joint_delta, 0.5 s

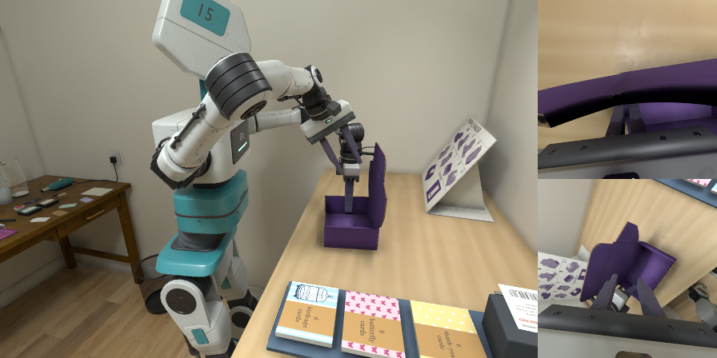R joints 133 32 -104 114 -77 67 -27, 459 -48 231, 44 22 -87, -84 -25 -49, 45. L joints 95 27 -96 92 -86 86 -115, 477 100 27, 0 0 -100, -1 -100 0, 9. Torso joints 391. Base. Camera 383 -880 498, -17 92 -35, 99 16 -4

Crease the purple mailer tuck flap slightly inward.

R524390494294597657535512 L494499497495499495496491 B500500500
